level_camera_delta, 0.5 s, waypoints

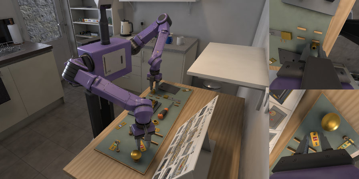R 22 636 578, 0 100 0, -94 0 -33, 39. L 123 630 1095, 0 100 0, -88 0 48, 30. Base. Camera 679, -1 50 87, 100 3 0

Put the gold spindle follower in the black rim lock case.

R500500500500500500500 L500514500500499500500 B500500500
